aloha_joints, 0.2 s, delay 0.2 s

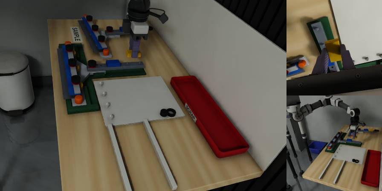R joints -60 104 101 96 76 77 -32, 761 116 101, 0 -2 -100, -2 -100 2, 27. Torso joints 640. Base. Camera 512 -601 536, 31 71 -64, 95 -29 15
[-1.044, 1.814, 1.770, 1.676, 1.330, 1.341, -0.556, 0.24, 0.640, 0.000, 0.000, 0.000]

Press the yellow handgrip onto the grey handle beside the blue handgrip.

[-1.122, 1.829, 1.770, 1.710, 1.326, 1.340, -0.556, 0.15, 0.640, 0.000, 0.000, 0.000]
